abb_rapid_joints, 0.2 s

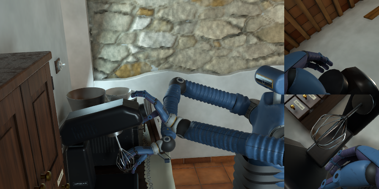R joints 112 10 -116 98 20 -62 111, 822 203 69, 64 17 -74, 72 20 67, 46, tips 15 13 144, 23 74 142, 6 74 142, -10 74 137. L joints -40 121 51 118 -27 -53 131, 770 280 425, 98 -21 -6, -6 0 -100, 116, tips 16 35 135, 23 -111 142, 6 -111 142, -11 -112 137. Torso joints 429. Camera 750 1603 932, -1 -95 -32, -100 3 -5
T_ROB_R: MoveAbsJ [112.1,9.7,-116.0,98.2,20.0,-62.2,110.9], vmax, fine, tool0;
T_ROB_R: g_MoveTo 45.6;
T_ROB_R: Set_thumb [15.1,13.2,144.4];
T_ROB_R: Set_index [22.9,73.5,142.1];
T_ROB_R: Set_middle [5.9,74.0,141.9];
T_ROB_R: Set_ring [-10.4,74.5,137.5];
T_ROB_L: MoveAbsJ [-39.8,121.5,50.8,118.1,-26.7,-53.4,131.0], vmax, fine, tool0;
T_ROB_L: g_MoveTo 116.2;
T_ROB_L: Set_thumb [15.7,34.6,135.2];
T_ROB_L: Set_index [23.0,-110.9,142.2];
T_ROB_L: Set_middle [6.0,-110.9,142.1];
T_ROB_L: Set_ring [-10.5,-111.6,137.4];
Set_torso [429.0];

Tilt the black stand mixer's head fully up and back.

T_ROB_R: MoveAbsJ [111.6,9.6,-116.2,98.0,19.2,-62.3,111.4], vmax, fine, tool0;
T_ROB_R: g_MoveTo 55.0;
T_ROB_R: Set_thumb [15.5,3.3,143.4];
T_ROB_R: Set_index [22.9,72.8,142.3];
T_ROB_R: Set_middle [5.9,74.6,142.1];
T_ROB_R: Set_ring [-10.4,74.8,137.4];
T_ROB_L: MoveAbsJ [-35.2,125.3,50.8,112.2,-15.9,-46.4,128.1], vmax, fine, tool0;
T_ROB_L: g_MoveTo 114.6;
T_ROB_L: Set_thumb [14.7,20.6,141.2];
T_ROB_L: Set_middle [6.0,-110.8,142.1];
T_ROB_L: Set_ring [-10.6,-111.5,137.5];
